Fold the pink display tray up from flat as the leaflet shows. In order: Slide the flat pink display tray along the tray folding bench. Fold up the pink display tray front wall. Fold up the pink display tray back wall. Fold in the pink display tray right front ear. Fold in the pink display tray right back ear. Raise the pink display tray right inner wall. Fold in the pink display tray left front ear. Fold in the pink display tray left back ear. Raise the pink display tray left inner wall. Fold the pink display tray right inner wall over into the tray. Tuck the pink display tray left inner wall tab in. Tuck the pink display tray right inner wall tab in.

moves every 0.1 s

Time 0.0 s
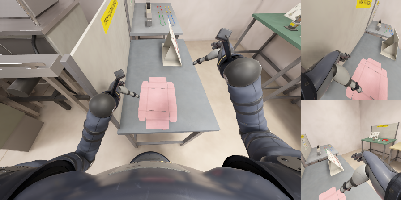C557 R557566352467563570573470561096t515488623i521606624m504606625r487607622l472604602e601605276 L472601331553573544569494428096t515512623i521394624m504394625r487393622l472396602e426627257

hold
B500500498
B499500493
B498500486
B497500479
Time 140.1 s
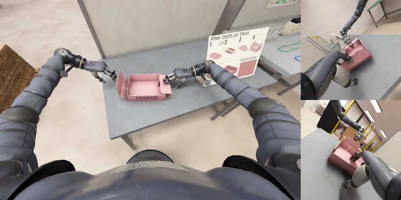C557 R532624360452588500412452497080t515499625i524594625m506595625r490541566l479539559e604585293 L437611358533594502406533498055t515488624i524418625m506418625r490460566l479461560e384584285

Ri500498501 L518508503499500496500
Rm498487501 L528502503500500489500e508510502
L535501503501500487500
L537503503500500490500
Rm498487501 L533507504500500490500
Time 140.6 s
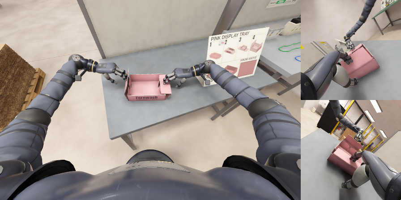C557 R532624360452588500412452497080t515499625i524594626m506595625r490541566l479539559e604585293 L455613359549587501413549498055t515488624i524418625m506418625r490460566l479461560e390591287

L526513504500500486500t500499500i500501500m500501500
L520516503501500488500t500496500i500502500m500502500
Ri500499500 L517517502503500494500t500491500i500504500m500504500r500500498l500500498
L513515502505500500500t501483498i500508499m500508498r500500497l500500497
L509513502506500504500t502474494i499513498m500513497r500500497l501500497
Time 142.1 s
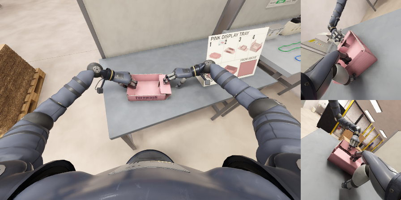C557 R532624360452588500412452497080t515499625i524594625m506596625r490541566l479539559e604585293 L466629359520594526402520503029t515473623i523428625m506430625r490460564l478460558e391594285

L497508502499499504500t500496500i500503500l501500498
Rm498485501 L496507501t500496500i500503500m500503500r500499499
L495507501t500495499i500504500m500503500r500499499
L494508502t501494499i500506499m500505499l500500499
L494507502t501493498i500507499m500506498r500500499
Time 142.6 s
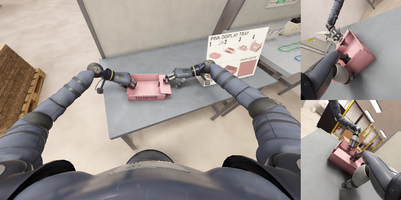C557 R531624360452588500412452497080t515499625i524594625m506596625r490541566l479539559e604585293 L465629359517595527402517503023t515468623i524429625m506432625r490458561l479460556e390593285

Li499508499m500507498l500500499
L495506501t501493498i499509498m500508497r500501499
Lt501492498i499509498m499509497
Rm499484500 Lt501491498i499509498l500499499
Ri500499500m500483500 Lt502489497i499509498m499509497r500500499
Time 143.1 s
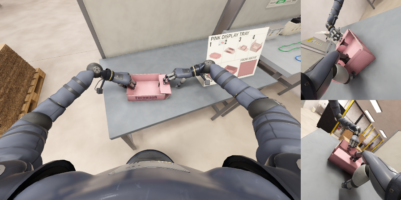C557 R531624360452588500412452497081t515499625i524595625m505596625r490541566l479539559e604585293 L465629359517595526401517503020t515467623i523431625m506433624r490458560l479460555e390593285

Lt502488497i499510498
Lt502487496i499511498m500510497l500500499
Lt502486495i499511497r500500499
Rm500483500 L497509502499499501500t502484495i499512497m500511496l500500499
L498513502
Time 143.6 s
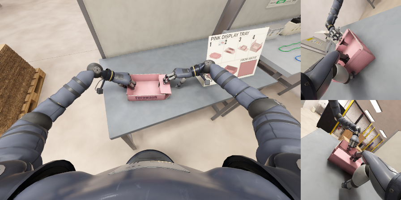C557 R531624361452588500412452497080t515499625i524594625m506596625r490541566l479539559e604585293 L464630359516595527401516502018t515466623i524433625m506434625r490457559l478459554e390593285

Rm500482500 L498514502499500501500t503483494i498513496m499512495r500500499l500499499
Ri500499501 L498515502498500502500t502480493i498512497m499511496r500500499l500499499
L498516501t503479492r500500498l501499498
Rm501482500 Li499512497m500511496
hold
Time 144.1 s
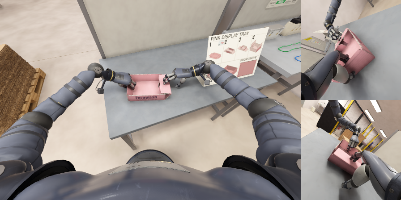C557 R531624361452588500412452498080t515499625i524594626m505595625r490541566l479539559e604585294 L465630359514595527401514502016t515466622i523434625m506436624r490456557l479458552e390593286

hold
L499518502498499502500
L500521502498498504500
Ri500500499 L500524502498498504500
L501527501497499503500
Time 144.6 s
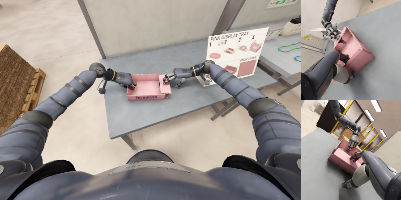C557 R531624361453588501412453498080t515499625i524594625m505595625r490541566l479539559e604585294 L465630360508595529400509500013t515465622i524437624m506438624r490456556l479458551e391593287

Rm502482500 L501529501497499503500
L501531501496499503500
L501531501496500502500
Rm502482500
L500530500496500500500i499505498r500500501l499500500
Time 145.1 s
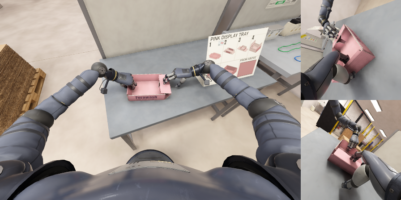C557 R531624362453588501412453498080t515499625i524594625m505595625r490541566l479539559e604585295 L465631360504596529400505499011t515467623i523440624m506441622r490457554l478458551e392592288

hold
L499529500496500499500t503476491i499506498
Rm502481500 L498523500496501496500t503474489i499507497m499507497l501500500
L496517500496502492500t503473489
Rm502481500 L495512501497502491500
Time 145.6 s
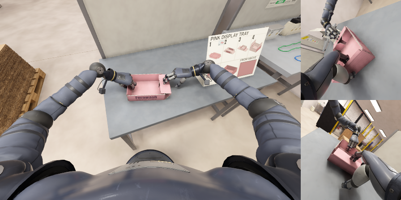C557 R531624361452588501412452498080t515499625i524594625m507595625r490541566l479539559e604585294 L465630359510595528401510501011t515467623i523440623m505441623r490456556l478458551e391592287

Ri500500501 L495508501497501492500
L496507501497500494500
L497506502498500496500
Rm501480499 L496506501
hold
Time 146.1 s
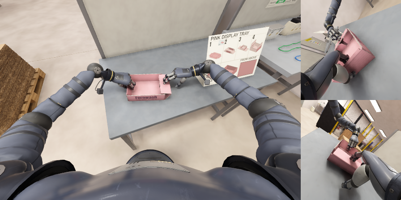C557 R531624361452588500412452498080t515499625i524595626m507595625r490541566l479539559e604585293 L464630359515595528401514503011t515466623i523439623m505440623r490455557l478458551e390593285

Lm500509495
Li498509497
Rm500481500 L497507501
Lt503476490i499508497m500508496
Ri500500499m499481500 L498510501498499499500t503478491i499507497m500507496
L498514501498499500500t503480492i500506498
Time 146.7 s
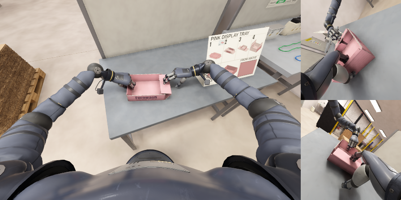C557 R531624361452588500412452498080t515499625i524594626m507594625r490541566l479539559e604585293 L464630359515595528401514503011t515466623i523439624m506440623r490455557l478458551e390593285

L499517501497498502500t502480493m500506497
L500521501497498503500t502481493i500505499m500505498
L500523501497499503500i499504499
L500526500496499503500t502481493m500504498
L501529500496498504500t502482493
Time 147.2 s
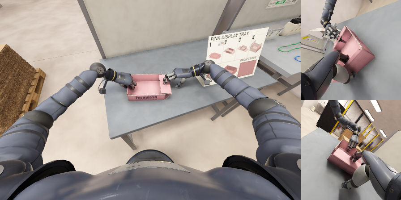C557 R531624361452588501412453498079t515499625i524594625m506593625r490541566l479539559e604585294 L465631360508595529400508500011t516466623i523440623m506441623r490456555l478458550e391593287

L501531500496498504500t502482494
R500516501m501483500 L501532500
Rm502483500 Lm500502499
hold
Rm502483501 Lt501482494
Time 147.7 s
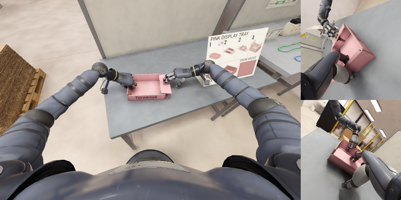C557 R531624361453588501412453498079t515499625i524594625m505593625r490541566l479539559e604585294 L465631361503595530400504499010t516467623i522442623m506443622r490457553l478458550e392592288

Rm502484501
hold
L499530499t502481493
L498525499495501496500t503474489i499505498m499505498e499505495
Rm502483500 L496518499495502492500t503473489
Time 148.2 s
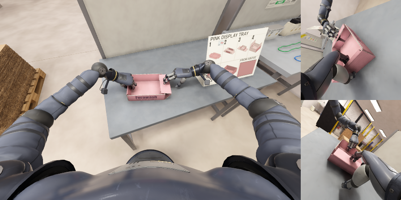C557 R531624361452588501412452498080t515499625i524594625m506595626r490541566l479539559e604585294 L465631360504595530400505499009t516467623i522442623m506443622r490457554l478458550e391592288

Rm502483500 L495512499496503490500
L495508500497502490500
L496506501497501493500
R498514499 L496506501t504470487i500508498m500508497
L497506501497499497500i500509497m500509496
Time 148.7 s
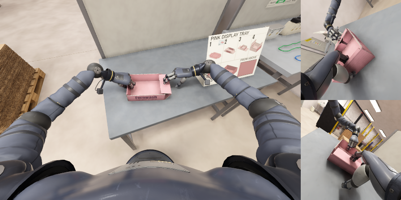C557 R531624361452588501412452498080t515499625i524595625m507595625r490541566l479539559e604585293 L464630359515595528401514503007t515466623i522443623m505443622r490455557l478458551e390592285

Rm500482500 Lt503470487m500510496
R499515499
hold
Li498509497
Lt503472488i498508497
L499509500498499499500t503475490i499506498m499507497
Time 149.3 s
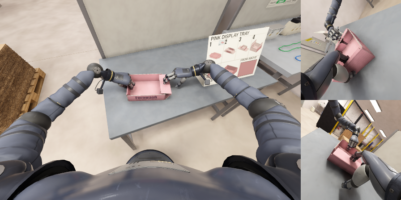C557 R531624361452588500412452498080t515499625i524595625m507595625r490541566l479539559e604585293 L464630359515595528401515503005t515465623i523444623m506445623r490455557l478458551e390592285

Rm499483500 L499513500498499501500t503478492i499505498m499506497
R499515499 L500516500497499502500t502480493i499504499m500505498
L501520500497498503500t502481493i500502499m500503498
L501523500497498504500t502482493i500502499m500503499
L501525500497499504500t501482494m500502499
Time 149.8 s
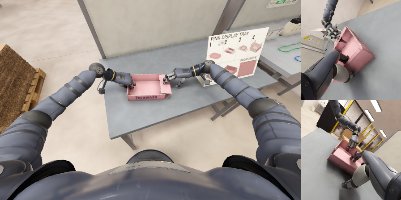C557 R531624361452588501412452498080t515499625i524595625m506594625r490541566l479539559e604585294 L464631360509595529400509500005t516465624i523445623m506445622r490456556l478458551e390592287

L502528500496499503500t501483494
L502530499496499503500t501484494i500501500
L502530499496499502500
R500515501 L502529499t501484495m500501500
Rm502485501
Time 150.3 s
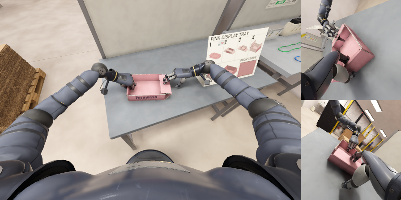C557 R532624361453588501412453498079t515499625i524595625m505594625r490541566l479539559e604585294 L465632360503595530400504498006t515466624i523445623m506446622r490456554l478458550e391592288

hold
Ri500498501m502486501 Li500499500
R497509502t500503501i500496501m500494501e500496503 L500525499495501499500
R493500503498499498500t500512501i499492501m500492500r500500498l500501498e500494504 L499522499495501497500
R491496504t501524500i499487500m499488499r500500497l501500497 L498519499496501495500
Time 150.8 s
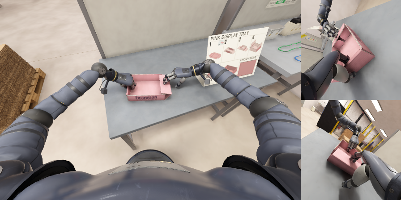C557 R531623361453588500412453498072t515503625i524590626m507590625r490541565l478539559e604584294 L465631360505596529400505499007t515467624i523445623m506446622r490456554l478458550e391592287

R491494504499499500500t502535496i499482499m499484498l501500497 L497517499496501495500
R493493503t502529494i499483498m499485498r500500497l501501498 L497514499496501495500
R494495502t499491500i501500500m500499501r500500502l500500502 L498512500497501495500
R494497502500500501500t498475501i501510500m501509502r500500502l500500502 L498512500
R494497501t498473501i501513500m501512502l500499503
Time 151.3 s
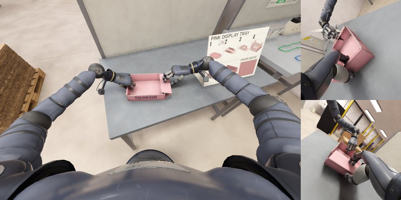C557 R527619360452588499412452497045t515519624i524580625m506579625r490540564l479539558e604583295 L464631359511595529401511502006t515466624i523444623m506445623r490456556l478458551e390592285

R496499501t500489500i500506500m500509501r500500502
Rt500498500i500501500m500505500
Ri500498500 Li500501500
hold
Rm500499500
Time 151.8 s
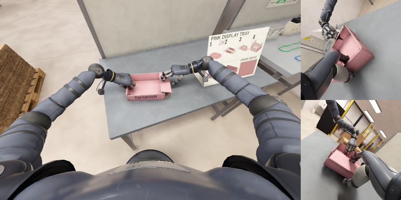C557 R526618360452587499413452497063t515509624i524585625m506588625r490540566l479539559e604583295 L464631359512595529401512501006t515465624i523444623m506445623r490456555l478458551e390592285

hold
Rm500498500
R499502501
Rm500498500
hold
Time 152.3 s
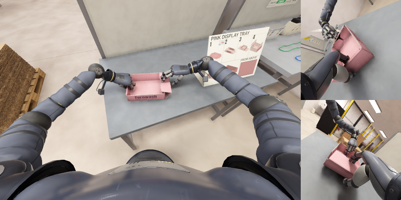C557 R526618360452587499413452497061t515509624i524584625m506586625r490540566l479539559e604583295 L464631359512595529401512501006t515465624i523444623m506445623r490456555l478458551e390592285

Rm500498500
hold
R499502501499500501500t500501500i500499500m500499500 Lt503479492i499503499m499504498
R499503501498501504500t501511500i499495500m500496500r500500499l500501499 L500512500497500501500t504470487i499507497m499508496
R499505502498501507500t501520498i499490500m500491499r500500497l500500498 L501512500497499502500t504470486
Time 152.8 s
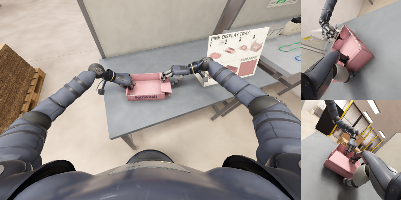C557 R526618360450587499413450498060t515509624i524584625m506585625r490540566l479539559e604584294 L464631359511595529401511501005t515465624i523445623m506445623r490456555l478458551e390592285

R498506502499500508500t502529495i499485499m500486498l501500497 L501512500497499502500t504469486i499509497m500510496
R495505501500500509500t502523494i499486498m500486497r500500497l501501497 L501511500497499502500
R491504501502500509500t501513497i500489498m500490498r500500497l501501497 L502511500497499502500
R488505501503500507500t500502500i500497500m500498500r500500499l500500499 L502511500497499502500i498508496m499509495
R485505501505500500500t500496501i500503501m500504501r500500501l500499501
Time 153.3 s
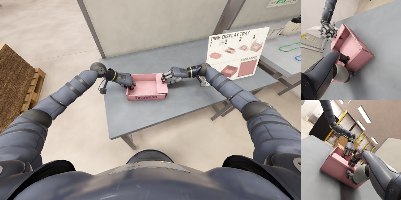C557 R522620360436577500423436497019t516534621i523568624m506569623r491540561l479540555e601590292 L465631359505596528400505500004t515465624i523446623m506446623r490456555l478458551e391591287

R484504501506500494500t500494501i500506501m500507501r500500502
R487504501507501488500m500505501e505488504
R490506501507502484500t500501500i500501500m500498500l500500501
R492508500507502483500t500501500i500499500m500498500
R493510500508502484500t499494502i501501500m500498501r499500503l500500503
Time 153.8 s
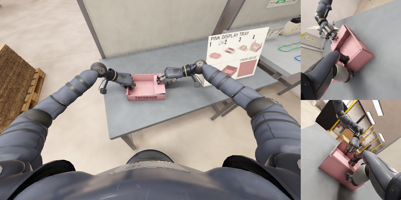C557 R518621360452587511412453492031t516527622i523574625m506573624r491540563l479539557e603585294 L464631359504596528400504499004t515465624i522446623m506446623r490456555l478458551e391591287

R494515499508503485500t500501501i501499500m500501501r499500502l500500502
R497516500508503486500t500505500r499500500l500501500
R500514500506502489500t501508499i500498500r500500498
R501513500503502492500i500498500m500499500l500500498
R501511501501502494500t502506499i499497500
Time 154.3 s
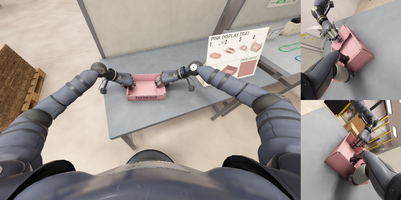C557 R517628359477594525403478492032t515527623i524574625m506573625r490540564l478540558e605580295 L465631359504596528400504499004t515465624i522446623m506446623r490456555l478458551e391591287

R502509502500501495500t502506499i499496500m500498500r500501499
R503508501t502507499i500495500m500497500r500501498l501501499
R504507501t502508498i500495499m500497499
R505507501t502509498i500494499m500496499l501501499e502498500
R505507501498501499500t502509498i499493499m500496499r500500499l500500499
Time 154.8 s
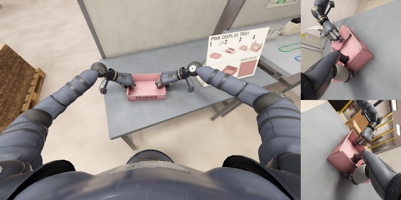C557 R519629360481595527402482493024t515531622i523571625m506570624r490542561l479540556e606579296 L465631359504596528400504499004t515465624i522446623m506446623r490456555l478458551e391591287

R505507501t502509498
R504506501t503510498i499491498m500495499l500500499
R504506501499500500500t503511498i499490498m500494499r500499499
Rt503512497i499489498
Rt503513496i499488498m499493498l500500499
